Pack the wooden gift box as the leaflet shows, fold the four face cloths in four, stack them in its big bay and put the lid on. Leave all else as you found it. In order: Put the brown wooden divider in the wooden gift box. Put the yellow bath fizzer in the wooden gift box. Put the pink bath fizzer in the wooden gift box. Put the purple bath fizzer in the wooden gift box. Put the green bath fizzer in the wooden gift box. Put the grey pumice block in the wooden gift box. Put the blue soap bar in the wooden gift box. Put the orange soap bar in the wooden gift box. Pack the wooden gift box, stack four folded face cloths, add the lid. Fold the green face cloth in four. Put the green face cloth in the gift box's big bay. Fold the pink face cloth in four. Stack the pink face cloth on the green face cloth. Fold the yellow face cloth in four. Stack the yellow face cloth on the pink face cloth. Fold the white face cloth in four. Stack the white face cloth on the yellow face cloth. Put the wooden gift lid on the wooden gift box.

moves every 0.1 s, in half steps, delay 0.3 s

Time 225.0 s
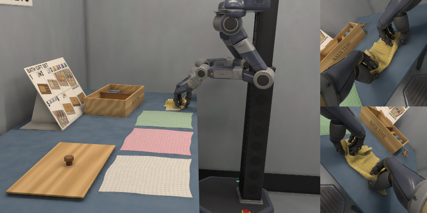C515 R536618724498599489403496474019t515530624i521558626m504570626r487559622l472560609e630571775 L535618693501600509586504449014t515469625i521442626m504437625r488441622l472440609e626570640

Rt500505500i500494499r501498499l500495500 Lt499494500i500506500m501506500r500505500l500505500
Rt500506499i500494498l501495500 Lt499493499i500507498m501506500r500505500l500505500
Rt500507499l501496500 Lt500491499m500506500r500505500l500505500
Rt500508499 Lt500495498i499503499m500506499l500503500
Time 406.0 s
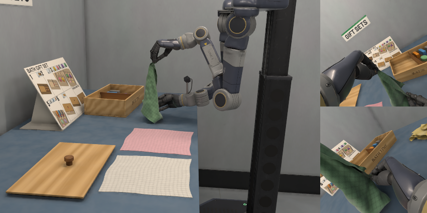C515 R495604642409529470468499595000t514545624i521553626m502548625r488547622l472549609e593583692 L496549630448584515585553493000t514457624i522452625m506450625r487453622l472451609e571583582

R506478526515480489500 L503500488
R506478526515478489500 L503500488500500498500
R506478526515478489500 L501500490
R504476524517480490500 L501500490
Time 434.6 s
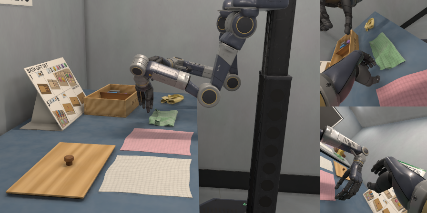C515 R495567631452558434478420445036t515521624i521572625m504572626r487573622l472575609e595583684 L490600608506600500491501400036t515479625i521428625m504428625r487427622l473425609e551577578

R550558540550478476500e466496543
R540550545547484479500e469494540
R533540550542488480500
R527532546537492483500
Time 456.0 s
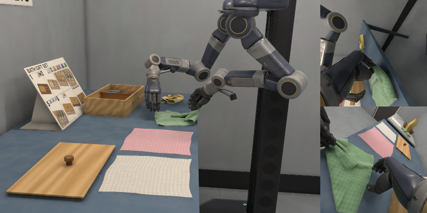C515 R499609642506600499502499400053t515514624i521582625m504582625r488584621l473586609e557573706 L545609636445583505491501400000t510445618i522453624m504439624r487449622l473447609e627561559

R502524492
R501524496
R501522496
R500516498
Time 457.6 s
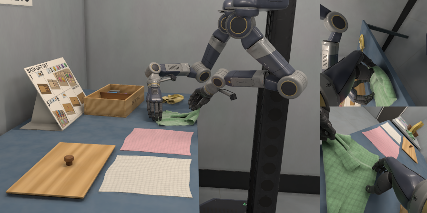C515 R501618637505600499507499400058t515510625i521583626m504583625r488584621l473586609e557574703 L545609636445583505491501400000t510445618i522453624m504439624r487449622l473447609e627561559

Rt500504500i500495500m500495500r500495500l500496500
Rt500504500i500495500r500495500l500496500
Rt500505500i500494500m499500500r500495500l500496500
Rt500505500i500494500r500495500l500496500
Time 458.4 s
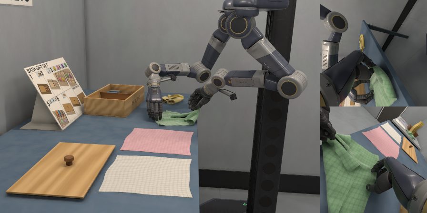C515 R501618637505600499507499400046t515515625i521569626m504582625r488571622l473574609e557574703 L545609636445583505491501400000t510445618i522453624m504439624r487449622l473447609e627561559

Rt500507499i500494500r500495500l500495500
Rt500506500i500494500r500495500l500495500
Rt500505500i500493499r500495500l500495500
Rt500505500i500493499r500495500l500494500
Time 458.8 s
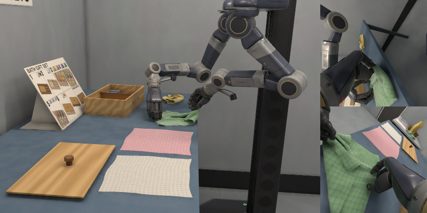C515 R501618637505600500507499400039t515519624i521563626m504582625r488565622l472568609e557574703 L545609636445583505491501400000t510445618i522453624m504439624r487449622l473447609e627561559

Rt500506500i500493500r500495500l500495500
Rt500507500r500495500l500494500
Rt500507499i500494499r500495500l500494500
Rt500509498m500498500r500505500l500502500
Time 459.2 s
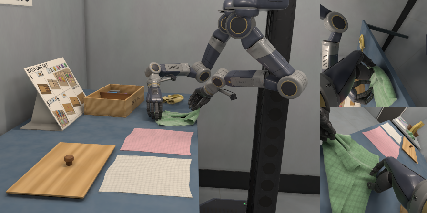C515 R501618637506600499507499400031t515522625i521555625m504582625r488558622l472561609e557574703 L545609636445583505491501400000t510445618i522453624m504439624r487449622l473447609e627561559

Rt502523493i499489495m501493499r500505500l500505500
Rt503531488i499485492m501490498
Rt503530487i498484492m500489498
Ri499483492
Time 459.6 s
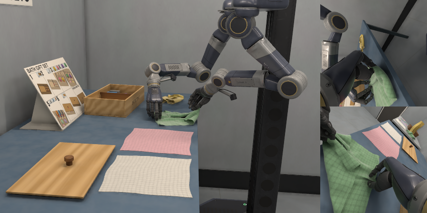C515 R501618637505600500507499400023t515527624i521549625m504582625r488555622l472556609e557574703 L545609636445583505491501400000t510445618i522453624m504439624r487449622l473447609e627561559

Rt504527487i499481491m500495499r500498500l500498500
Rt505526488i497479490m500496500r500497500l501497500
Rt505526488r500497500l501497500
Rt505527488m500497500r500497500l500497500
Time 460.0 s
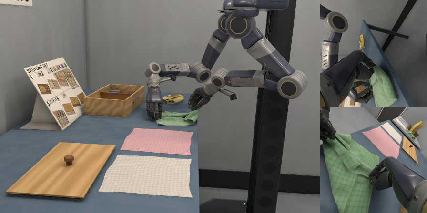C515 R501618637505600500507499400006t514539622i521549625m504571623r488559622l472561609e557574703 L545609636445583505491501400000t510445618i522453624m504439624r487449622l473447609e627561559

Rt505528487m500497500r500497500l500497500
Rm500497500r500497500l500497500
Rt506528486m500497499
Rm500497499r500498500l500498500
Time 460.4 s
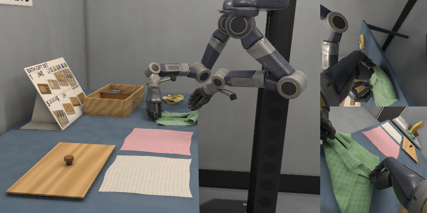C515 R501618637506600500507499400003t513540622i522549625m504568623r488556622l473558610e557574703 L545609636445583505491501400000t510445618i522453624m504439624r487449622l473447609e627561559

Rt510520490r500498500l500498500
Rt508512495i498489494
Rt508511495
R502502500t508511494m500497500
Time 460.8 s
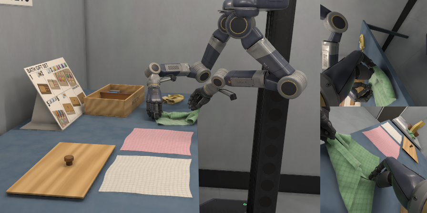C515 R501619637506600500507499400000t510555616i520540622m504565623r488553622l472555610e557574703 L545609636445583505491501400000t510445618i522453624m504439624r487449622l473447609e627561559

Rt508512493r500499500
hold
Rl500499500
hold
hold
hold
Rt508511494
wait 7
R500498502 L502500500
R500492502 L502496500
R498486501m500498499 L500494500
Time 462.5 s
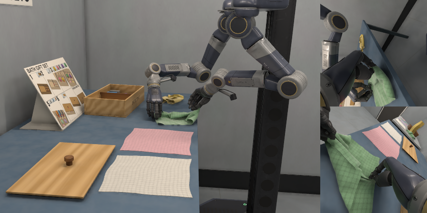C515 R501618637506600500507499400000t510556616i520540622m504564623r488551622l472552610e557574703 L545609636445583505491501400000t510445618i522453624m504439624r487449622l473447609e627561559

R496482501 L500492500
R496480501500500502500 L500488502
R495476503500502502500 L500486502
R490468508500504502500 L499482504
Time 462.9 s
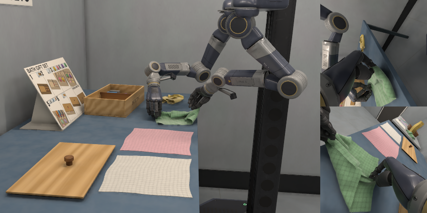C515 R501616638506600500507499400000t510556616i520540622m504564623r488551622l472552610e557574704 L545608636445583505491501400000t510445618i522453624m504439624r487449622l473447609e628561559

R487464509500504502500 L499478506
R487462509501504504500e488488514 L499474506
R487460509501506504500 L499474506
R487460511499506504500 L500474506
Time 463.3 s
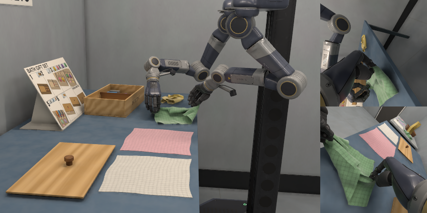C515 R499610639504600499505499400000t510557616i520540622m504564623r488551622l472552610e556573704 L544604637445583505491501400000t510445618i522453624m504439624r487449622l473447609e628562560

R487462509499506504500 L499474506
R487464509500506502500 L499474506
R489464512501506502500t505486508i501507503m500499502r500496500l500496500 L498472508
R492464515501504504500i501510504r499500500l500499500 L498472510
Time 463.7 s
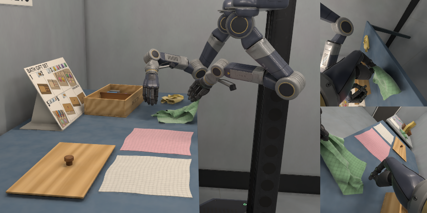C515 R496601641501600499501499400000t510557616i520540622m504564623r488551622l472552610e553571707 L544598638445583505491501400000t510445618i522453624m504439624r487449622l473447609e627563562

R496466516499504504500t505488507m500498501r500501500l500501500 L499472512
R496468516500506502500t505493504i500506502m500496500 L499472512
R498478510501504502500m500495500 L500478508e490512516
R499492504m500495500
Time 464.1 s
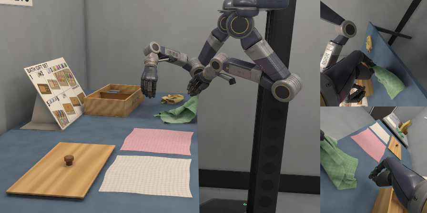C515 R493593644498600499497499400000t510549621i521545624m504563625r487549622l472550610e551569708 L543592640445583505491501400000t510445618i522453624m504439624r487449622l473447609e625565564

Rt504494502i501505502m500495500
Rm500494500
Rm500494500
Ri501505502m500493499
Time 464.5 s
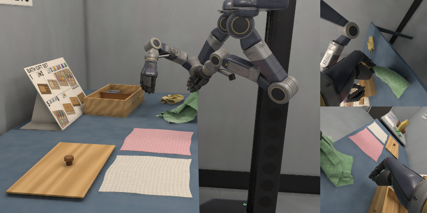C515 R492588646497600500495500400000t510548622i521546624m504559626r488551622l472553610e551568709 L543588641445583505491500400000t510445618i522453624m504439624r487449622l473447609e622568567

Rt504499500i501502501m500497498
Ri501502501
R501500502500502500500t503500500i501502501m501500499r500502500l500502500 L502504499
R502500507t502491501i502509502m500505500r499508500l499508500 L504510499
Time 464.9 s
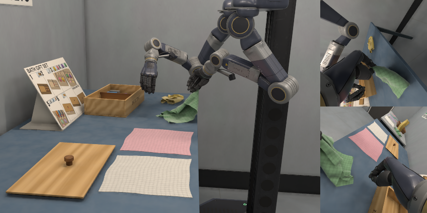C515 R492589646497600500495500400000t510545623i521548625m504555627r488551622l472553610e551568709 L543588642445583505491501400000t510445618i522453624m504439624r487449622l473447609e622568567

R503500511498506500500t502483501i501517501m500509499r500514500l500512500 L509518498
R504500516499508498500t502481501m500512500r500516500l500512500 L511526499
R505500520499510498500t501487500i500515500r500509500 L513528499
R505500520499510498500t501494500i499507499r500505500l501507500 L513530497
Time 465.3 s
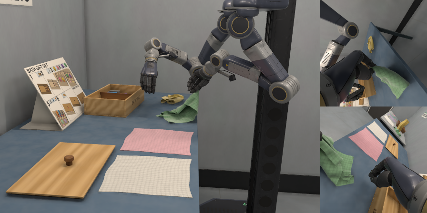C515 R493588647497600500493499400000t513541623i523553626m504557625r487556622l472557610e551568710 L544589641445583506491501400000t510445618i522453624m504439624r487449622l473447609e623567567

R505500520499510498500 L515530498
R505500520499508498500 L513530497
R505500520499508498500i499500500 L513530497
R505500520499510498500t501501501i499499500 L511528499
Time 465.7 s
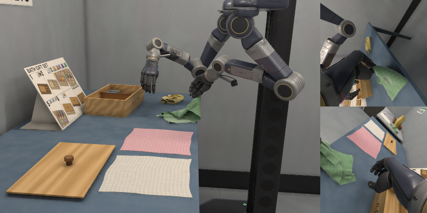C515 R493588651499600498486498401028t514525624i523569626m504568626r487568622l472569610e554570711 L546596641445583505491501400000t510445618i522453624m504439624r487449622l473447609e626564564

R503500521499510498500 L511528499
R503500519499510498500 L511526499
R505500520499510498500 L509526496
R505500520499510498500 L509526496
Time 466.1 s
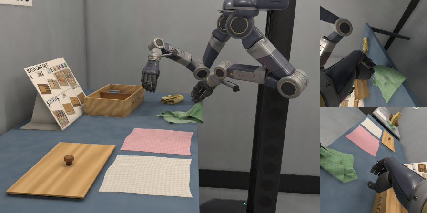C515 R494588655501600497479497402028t514525624i521568625m504568626r487569622l473571610e558571711 L548602641445583505491501400000t510445618i522453624m504439624r487449622l473447609e629561561

R505500520500508498500 L511528499
R505500520500508498500 L509526498
R504502517499510498500 L507520498t508486493i498514494m500505498r500499500l499499500
R502502515499510498500 L504510499t506502500i499500498m500501499r500492500l499493501
